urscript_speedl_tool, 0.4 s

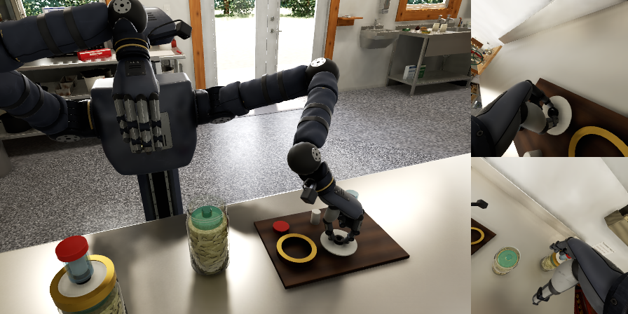R -161 233 532, 0 100 0, 27 0 -96, 96, tips 15 -12 123, 21 106 124, 4 106 125, -13 107 122, -28 104 102. L 243 521 548, 0 100 1, -97 0 26, 10, tips 14 -27 124, 16 -60 126, 7 -43 67, -10 -40 59, -21 -39 54. Camera 568, -1 48 88, 100 2 0

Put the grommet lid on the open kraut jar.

speedl(in_tool([0.000, 0.000, 0.000, 0.00, 0.00, 0.00]), a=5) # right
rq_move(0) # right
set_thumb([0.000, 0.000, 0.000]) # right
set_index([0.000, 0.000, 0.000]) # right
set_middle([0.000, 0.000, 0.000]) # right
set_ring([0.000, 0.000, 0.000]) # right
set_little([0.000, 0.000, 0.000]) # right
speedl(in_tool([0.038, 0.101, -0.168, 0.00, 0.01, 0.33]), a=5) # left
rq_move(255) # left
set_thumb([0.000, 0.012, 0.003]) # left
set_index([-0.001, -0.009, 0.003]) # left
set_middle([0.000, -0.003, -0.005]) # left
set_ring([-0.001, -0.002, -0.002]) # left
set_little([-0.001, -0.001, -0.003]) # left
